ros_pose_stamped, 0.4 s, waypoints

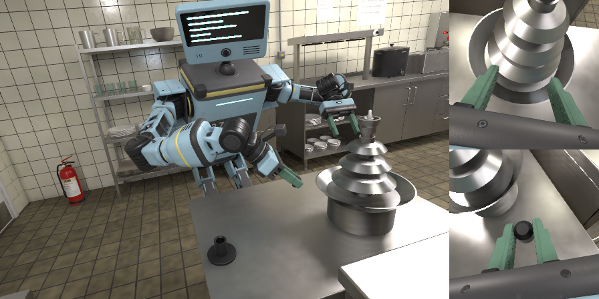R 644 -67 237, 31 66 -68, 90 -43 0, 23. L 521 251 275, 67 -23 -71, -33 -94 0, 65. Base. Camera 1120 -456 568, -87 35 -35, 41 91 -10
right_pose: {position: {x: 0.6440, y: -0.0673, z: 0.2368}, orientation: {x: -0.775, y: -0.490, z: -0.337, w: 0.213}}
right_gripper: {position: 0.0229}
left_pose: {position: {x: 0.5215, y: 0.2506, z: 0.2754}, orientation: {x: 0.911, y: -0.155, z: 0.378, w: 0.064}}
left_gripper: {position: 0.0645}
base: {forward: 0.0000, left: 0.0000, turn_left: 0.000}

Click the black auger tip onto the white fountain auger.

right_pose: {position: {x: 0.6413, y: 0.0449, z: 0.3366}, orientation: {x: -0.794, y: -0.457, z: -0.348, w: 0.200}}
right_gripper: {position: 0.0001}
left_pose: {position: {x: 0.5216, y: 0.2509, z: 0.2753}, orientation: {x: 0.911, y: -0.155, z: 0.378, w: 0.064}}
base: {forward: 0.0001, left: -0.0001, turn_left: 0.000}
